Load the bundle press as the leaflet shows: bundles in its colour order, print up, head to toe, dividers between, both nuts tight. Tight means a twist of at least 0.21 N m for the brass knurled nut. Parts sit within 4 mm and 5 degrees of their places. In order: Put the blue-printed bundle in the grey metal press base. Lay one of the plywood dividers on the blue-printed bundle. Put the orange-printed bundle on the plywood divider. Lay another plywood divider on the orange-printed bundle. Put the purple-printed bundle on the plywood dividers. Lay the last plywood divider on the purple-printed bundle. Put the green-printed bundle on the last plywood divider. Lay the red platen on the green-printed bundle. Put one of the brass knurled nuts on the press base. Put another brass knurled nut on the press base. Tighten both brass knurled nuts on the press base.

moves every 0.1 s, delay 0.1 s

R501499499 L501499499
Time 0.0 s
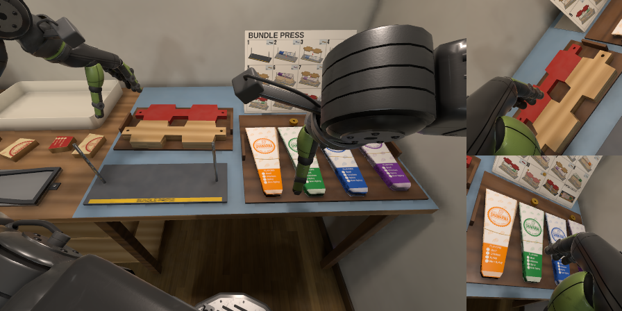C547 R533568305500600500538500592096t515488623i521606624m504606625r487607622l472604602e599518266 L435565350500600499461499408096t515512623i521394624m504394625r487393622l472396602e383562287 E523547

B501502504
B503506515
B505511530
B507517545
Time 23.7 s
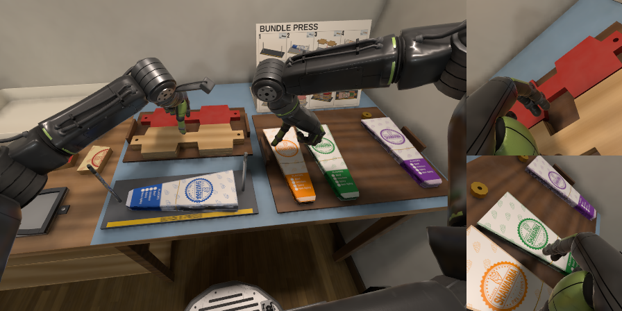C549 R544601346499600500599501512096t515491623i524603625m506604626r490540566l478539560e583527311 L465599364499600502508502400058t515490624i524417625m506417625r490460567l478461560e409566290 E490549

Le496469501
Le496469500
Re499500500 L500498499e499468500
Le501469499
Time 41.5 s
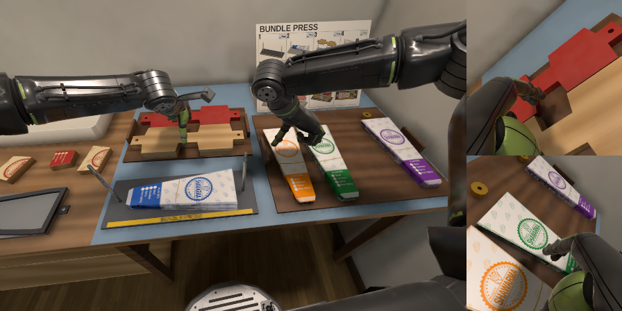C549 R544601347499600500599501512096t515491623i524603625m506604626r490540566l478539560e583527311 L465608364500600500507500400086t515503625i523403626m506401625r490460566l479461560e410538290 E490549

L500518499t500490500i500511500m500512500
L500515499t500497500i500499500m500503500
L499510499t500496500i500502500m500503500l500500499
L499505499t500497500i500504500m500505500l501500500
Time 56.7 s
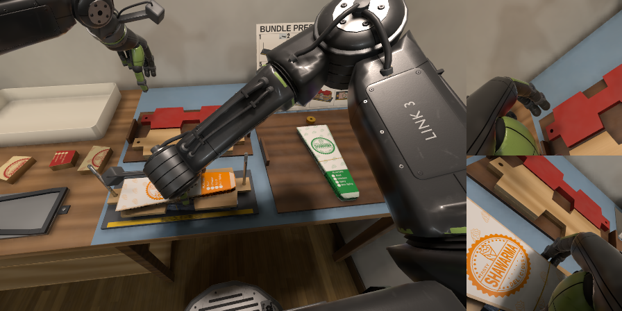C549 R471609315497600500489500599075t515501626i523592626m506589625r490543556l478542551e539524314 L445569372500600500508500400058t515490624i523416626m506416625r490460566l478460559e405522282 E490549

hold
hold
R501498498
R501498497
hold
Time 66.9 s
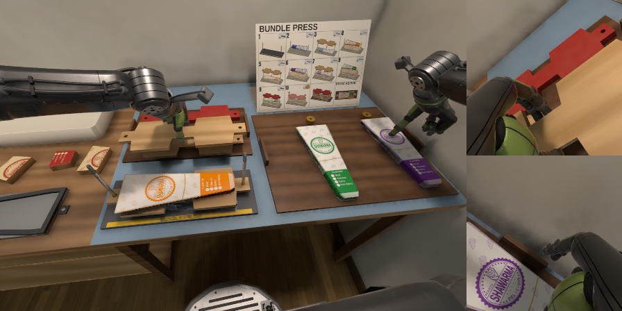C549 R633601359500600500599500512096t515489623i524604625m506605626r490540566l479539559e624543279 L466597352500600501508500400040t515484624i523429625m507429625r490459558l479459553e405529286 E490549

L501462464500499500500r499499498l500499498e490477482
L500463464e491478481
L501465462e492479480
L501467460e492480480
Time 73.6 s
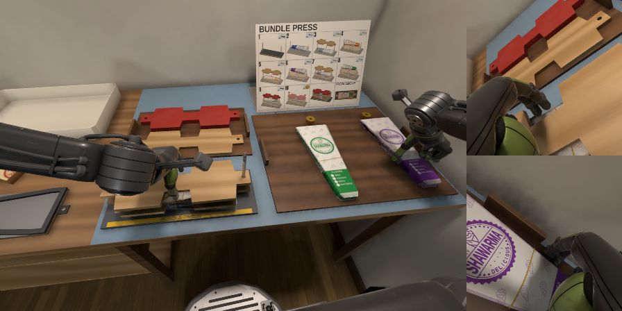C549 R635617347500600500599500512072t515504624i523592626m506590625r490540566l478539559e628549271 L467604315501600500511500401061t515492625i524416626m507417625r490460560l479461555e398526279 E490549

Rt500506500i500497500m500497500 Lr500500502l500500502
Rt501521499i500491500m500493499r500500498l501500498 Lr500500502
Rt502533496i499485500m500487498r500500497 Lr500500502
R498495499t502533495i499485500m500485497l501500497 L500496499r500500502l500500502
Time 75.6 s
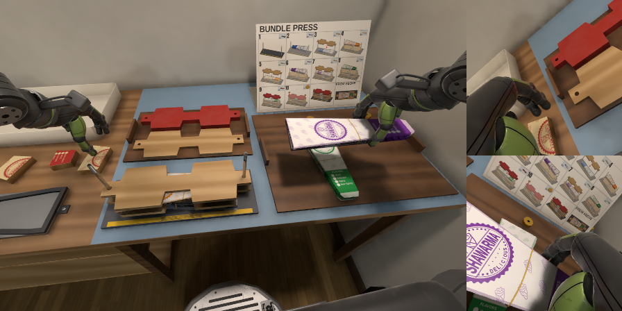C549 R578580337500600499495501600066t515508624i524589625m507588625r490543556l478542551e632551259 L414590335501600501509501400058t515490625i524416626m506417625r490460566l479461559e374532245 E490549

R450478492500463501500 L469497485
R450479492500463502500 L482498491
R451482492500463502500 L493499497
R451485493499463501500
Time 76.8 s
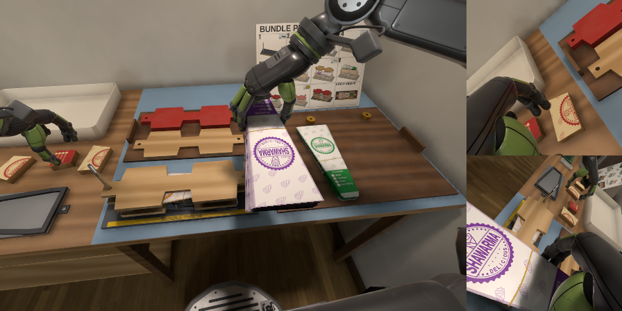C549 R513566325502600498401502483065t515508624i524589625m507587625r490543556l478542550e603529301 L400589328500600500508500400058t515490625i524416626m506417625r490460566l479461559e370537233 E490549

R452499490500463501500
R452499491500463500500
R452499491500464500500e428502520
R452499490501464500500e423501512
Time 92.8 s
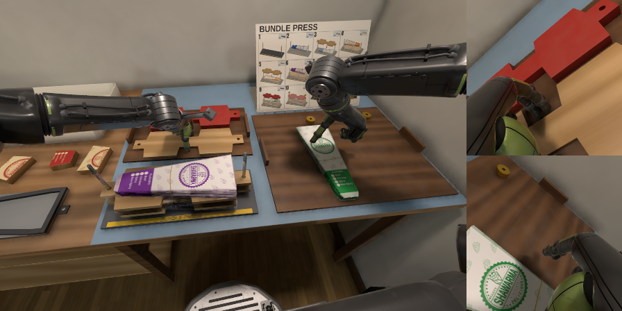C549 R573601350500600500599500512096t515488623i523602625m506606625r490541566l479539559e603527300 L465619364500600500507500400053t515489624i524420626m506422625r490460566l479461559e412541292 E490549

Li500506500m500505500
Lt500499500i500506499m500505500
Li500506499m500505500
Li500506500m500501500
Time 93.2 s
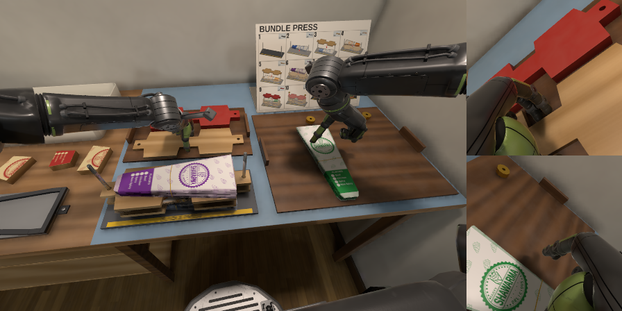C549 R573601350500600500599500512096t515488623i523602625m506606625r490541566l479539559e603527300 L465619364500600500507500400049t515490624i524425625m506426626r490460566l479461559e412541292 E490549

Li500505500
Lt501492500i500502500m500504499
Lt501479498i499508498m500509497r500500498l500500498
Lt503467494i498513496m500515495r500500497
Lt503465492i498513496m500514495l501500497
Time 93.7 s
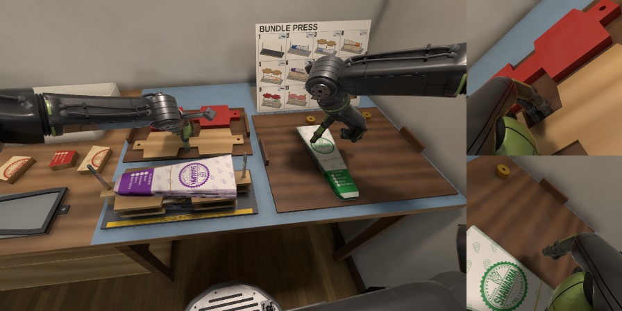C549 R573601350500600500599500512096t515488623i523602625m506606625r490541566l479539559e603527300 L465619364500600500507500400044t515489624i524429625m506430625r490460566l479461559e412541292 E490549

L498501500t503464491i499514496m499515495r500500497
L499494500t503464491r500500497l501499497
L499485498i499514497m499515495
L500471492i498515496m500516494r500500497l500500498e495482494
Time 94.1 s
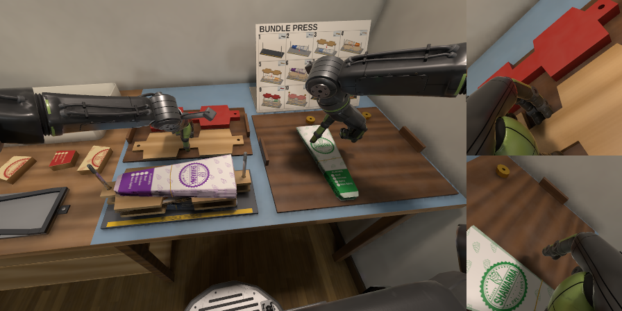C549 R573601350500600500599500512096t515488623i523602625m506606625r490541566l479539559e603527300 L465619363500600499507499400040t515486624i524431625m506431625r490460562l479461556e412540292 E490549

L500460485i498516496l500500498e492474490
L500453478m499517494r500499497l500500498e489471486
L501452474e489471484
L501453472500499499500e490472483
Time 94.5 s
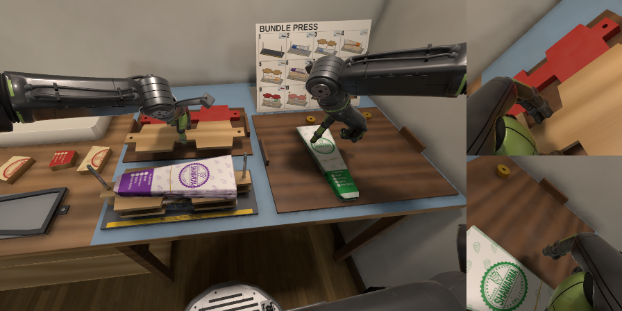C549 R573601350500600500599500512096t515488623i523602625m506606625r490541566l479539559e603527300 L465603358500600500507500400040t515486624i524431625m507431625r490460559l479460553e408530287 E490549

L501454471r500499498l500499499e491473482
L501454469
L501457466
L501463460r499499499l500499499
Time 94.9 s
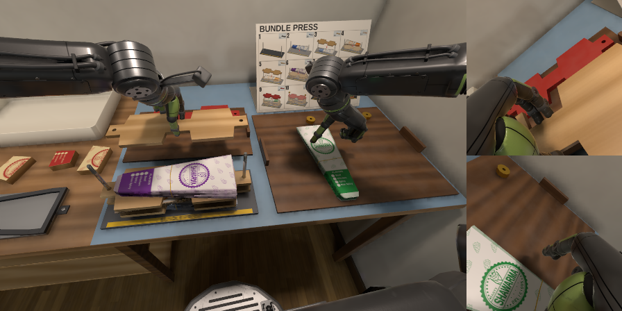C549 R573601350500600500599500512096t515488623i523602625m506606625r490541566l479539559e603527300 L466581344500600501508501400040t515486624i524431625m506431625r490459557l479459552e402516277 E490549

L502472455499499500500e491481478
L502485450e491484479
L502497450499499500500e491490483
L501505460e494495490
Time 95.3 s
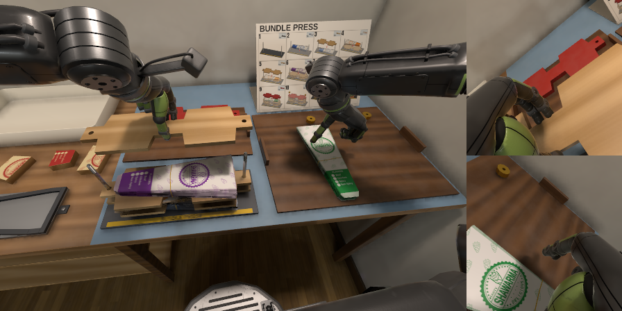C549 R573601350500600500599500512096t515488623i523602625m506606625r490541566l479539559e603527300 L467572327500600501509501400040t515486624i524431625m506431625r490458556l478458551e399510270 E490549

L501509472e497499496
L500508486e499501500
L500506495e500502501
L500503498
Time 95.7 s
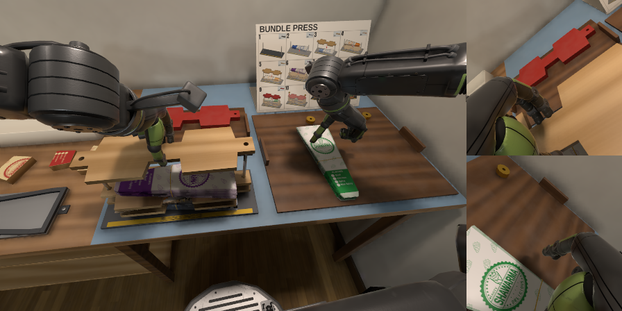C549 R573601350500600500599500512096t515488623i523602625m506606625r490541566l479539559e603528300 L467576315500600501510500400040t515486624i524431625m506431625r490458556l478458551e397510267 E490549

L500500498
hold
hold
hold
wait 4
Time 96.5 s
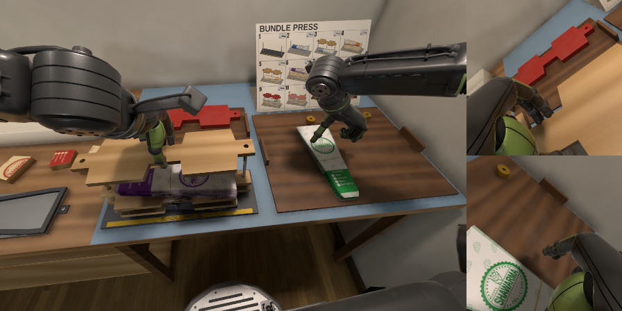C549 R573601350500600500599500512096t515488623i523602625m506606625r490541566l479539559e603527300 L467576315500600500510500400040t515486624i524431625m506431625r490458556l478458551e397510267 E490549

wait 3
L499502500501500500500
L499504502501500501500
L499504501
hold
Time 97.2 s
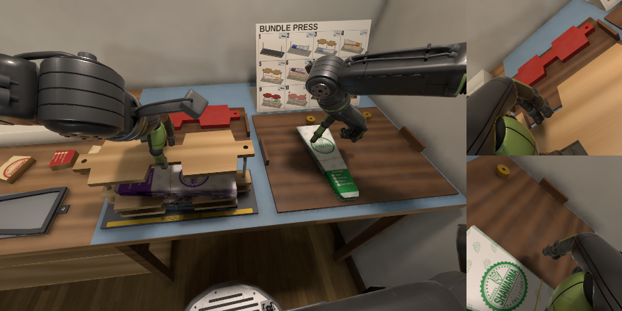C549 R573601350500600500599500512096t515488623i523602625m506606625r490541566l479539559e603527300 L467578315499600501510501400040t515486624i524431625m506431625r490458556l478458551e397510268 E490549

hold
hold
hold
hold
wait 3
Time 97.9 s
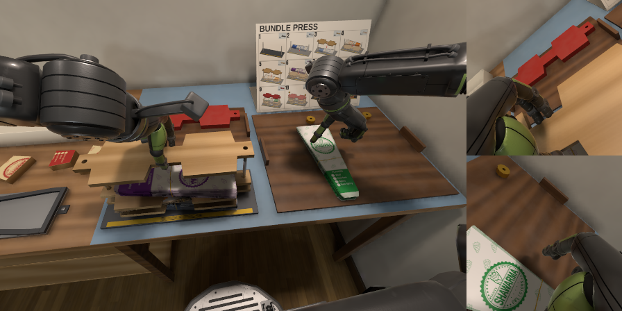C549 R573601350500600500599500512096t515488623i523602625m506606625r490541566l479539559e603527300 L467578315499600501510501400040t515486624i524431625m506431625r490458556l478458551e397510268 E490549

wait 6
L500499499
hold
L500500499
L499502499
L499504499
L499504499
L500504499
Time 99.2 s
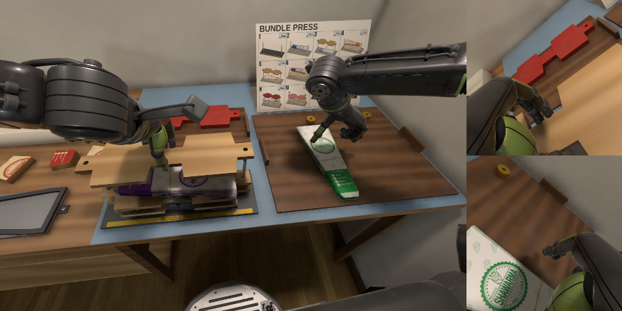C549 R573601350500600500599500512096t515488623i523602625m506606625r490541566l479539559e603527300 L467580315499600501510501400040t515486624i524431625m506431625r490458556l478458551e398511269 E490549

hold
hold
hold
hold
hold
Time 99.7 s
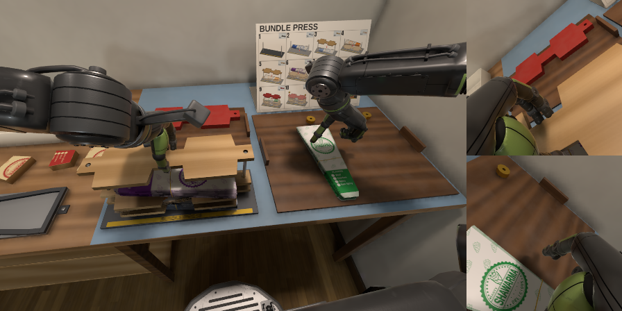C549 R573601350500600500599500512096t515488623i523602625m506606625r490541566l479539559e603527300 L467581315499600501510501400040t515486624i524431625m506431625r490458556l478458551e398512270 E490549

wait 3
L499505499
L499511499500501500500
L499514498t502466491m499517493r500499500
L500511498
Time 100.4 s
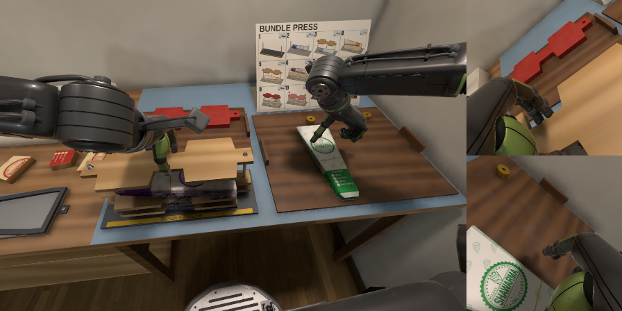C549 R573601350500600500599500512096t515488623i523602625m506606625r490541566l479539559e603527300 L467584315499600501509501400040t515486624i524431625m506431625r490458556l478458551e398513271 E490549

L500506498
hold
hold
hold
hold
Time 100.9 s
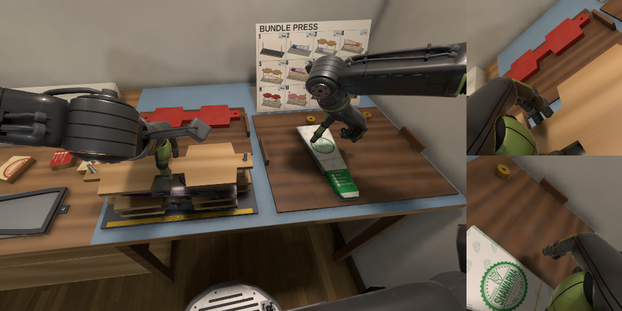C549 R573601350500600500599500512096t515488623i523602625m506606625r490541566l479539559e603527300 L467587315499600501509501400040t514486624i524431625m506431625r490457556l478458551e398515272 E490549

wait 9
R500507498 L499504499
R500517498 L499511499e503504505
R500524498e501516505 L500515500e504505507
R500525498e502520505 L500516500
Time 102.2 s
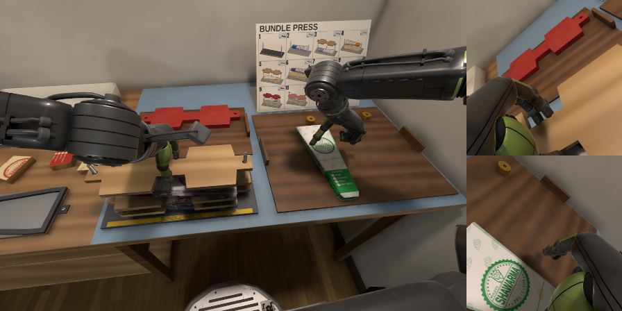C549 R573604350500600500599500512096t515488623i523602625m506606625r490541566l479539559e603529301 L467590315499600501509501400040t514486624i524431625m506431625r490457556l478458551e398516273 E490549

R501521497 L499513499
R500514498 L499508498
R499511498 L499503498
R499510499
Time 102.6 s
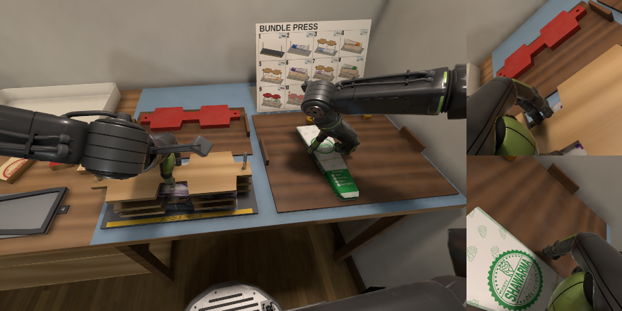C549 R573614349500600500599500512096t515488623i523602625m506606625r490541566l479539559e603535302 L467595315499600501509501400040t514486624i524431625m506431625r490457556l478458551e399519275 E490549

Re500508502
R500501499
hold
hold
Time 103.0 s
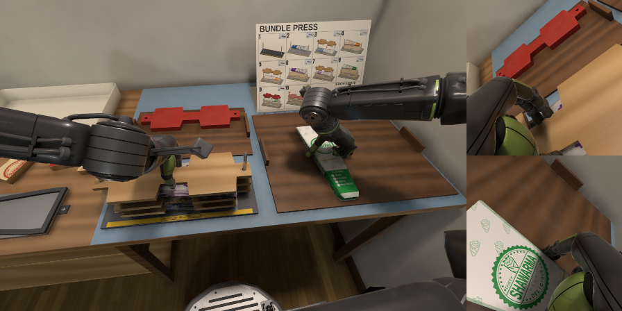C549 R573617349500600500599500512096t515488623i523602625m506606625r490541566l479539559e603538303 L467596315499600501509501400040t514486624i524431625m506431625r490457556l478458551e399519276 E490549

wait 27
Lm500518492
hold
hold
Rt500510501i500497500m500495500 L500499499t501480497i499509498m500510497
Ri500497500 Lt500498500i500501500m499501500
Ri500499499m500495500 Lt500502500i500498500m499498500
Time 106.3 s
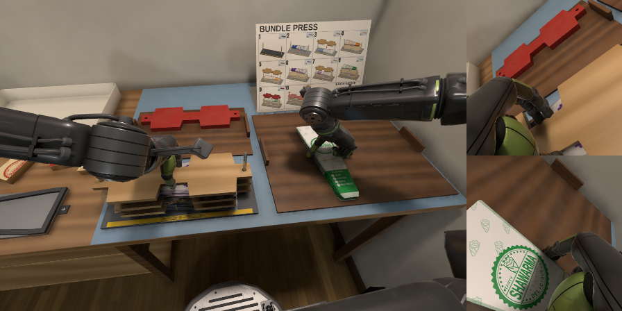C549 R573617349500600500599500512094t515493624i523599626m506604625r490541566l479539559e603538303 L467596315499600501509501400040t515486624i524431625m507431625r490457556l478458551e399519276 E490549

Rt500501500i501506498m500495500 Lt500503500i500496500m499496500
Rm500495500 Lt500507500i500488500m500489500r500501502l500501501
Rm500495500 Lt500507500i500487500m500487500r500500504l500501504
Rm500495500 Lt500502500i500491500m501490500r500501504l500501503
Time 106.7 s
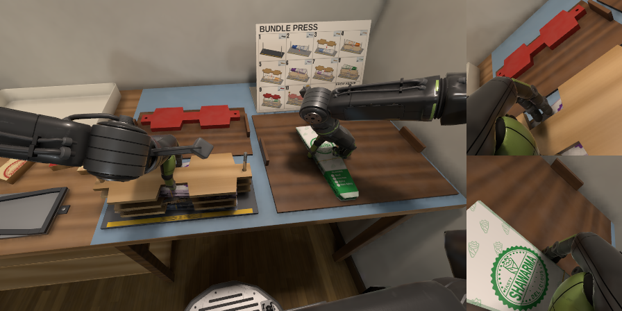C549 R573617349500600500599500512089t515495624i524599626m506598625r490541566l479539559e603538303 L467596315499600501509501400054t514492625i524423626m506423625r490458557l478459551e399519276 E490549

Rm500495500 Lt501497500m500496500r500502507l501501505
Rm500495500
Rt500508501i500502499m500498500 Lr500501505l500500503
Rt500521502i500496501m500492500r500500498l500501498 Ll500500502
